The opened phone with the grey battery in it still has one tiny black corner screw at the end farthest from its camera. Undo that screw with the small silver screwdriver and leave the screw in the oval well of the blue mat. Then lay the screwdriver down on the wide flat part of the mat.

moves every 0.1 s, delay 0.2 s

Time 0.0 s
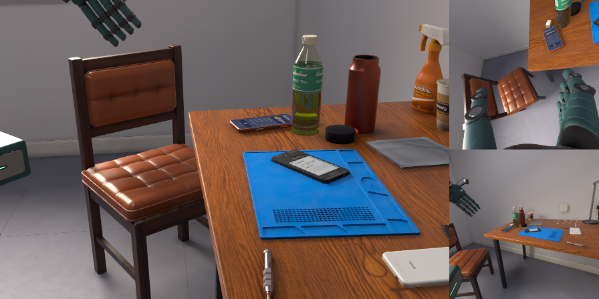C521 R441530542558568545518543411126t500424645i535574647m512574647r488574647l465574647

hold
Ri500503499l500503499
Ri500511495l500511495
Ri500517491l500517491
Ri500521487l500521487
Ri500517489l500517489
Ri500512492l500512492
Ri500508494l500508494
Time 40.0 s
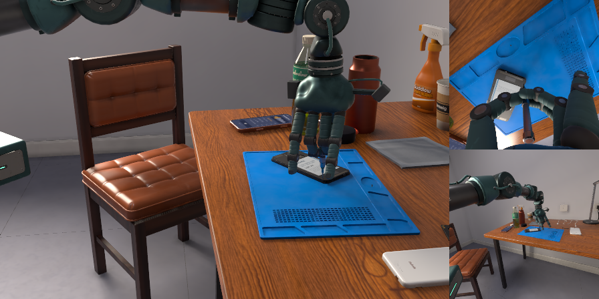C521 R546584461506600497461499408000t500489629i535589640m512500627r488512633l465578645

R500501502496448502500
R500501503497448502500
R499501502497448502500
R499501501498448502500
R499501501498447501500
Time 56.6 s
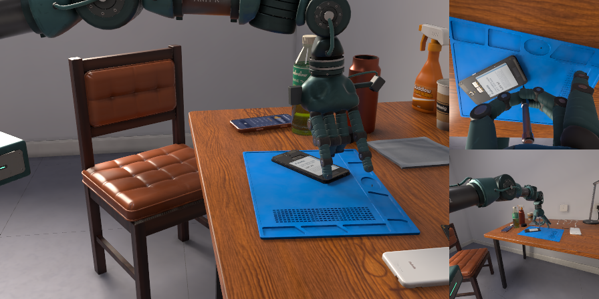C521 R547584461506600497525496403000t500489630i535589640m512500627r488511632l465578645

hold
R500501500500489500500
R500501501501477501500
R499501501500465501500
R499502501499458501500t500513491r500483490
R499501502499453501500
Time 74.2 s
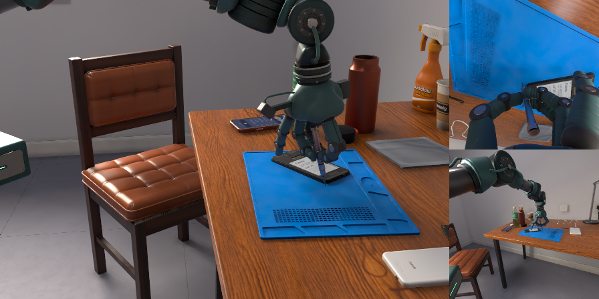C521 R543585456514599501457505590000t500489628i535588640m512506630r488506630l465589640

hold
hold
hold
R501497500503510500500
R501494500506522501500
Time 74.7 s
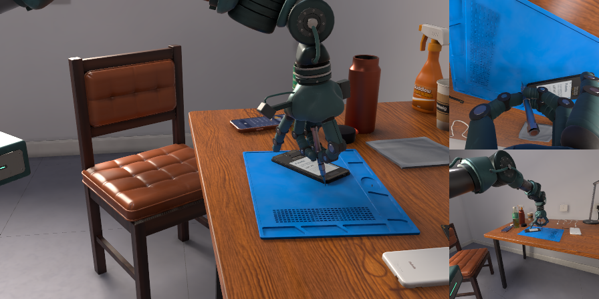C521 R543585456514599501457505590000t500489628i535595635m512506630r488506630l465588640

R502492499508534503500
R503492499509540504500
R503494499510546504500
R503497500510548504500
R503499503509551504500
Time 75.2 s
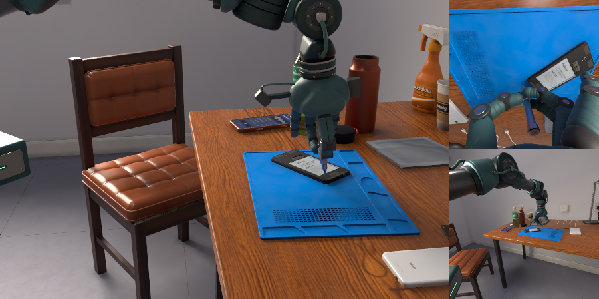C521 R544582455512599506504494600000t500489628i535595635m512506630r488506630l465588640

R502500504508553504500
R502499506507555504500
R502500506506556504500
R502500507504555504500
R501500508503555503500
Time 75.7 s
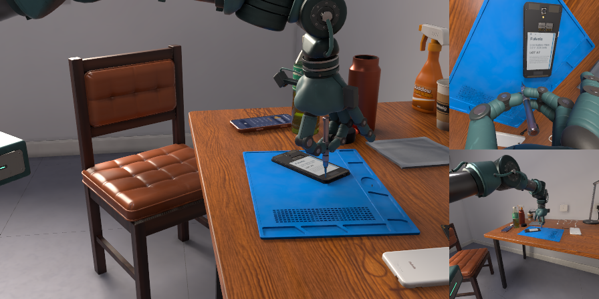C521 R545581457513599509581485557000t500489628i535595635m512506630r488506630l465588640

R501500508502556502500
R501500507500556501500
R500500506499556500500
R500500504499556499500
R500500502500556499500
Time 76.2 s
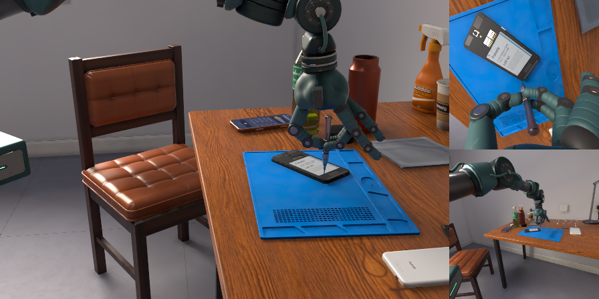C521 R546582461513599500593488466000t500489628i535595635m512506630r488506630l465588640

R500501501501556499500
R500501500501555499500
R499502500502555498500
R499502501502552497500
R499500499502544497500
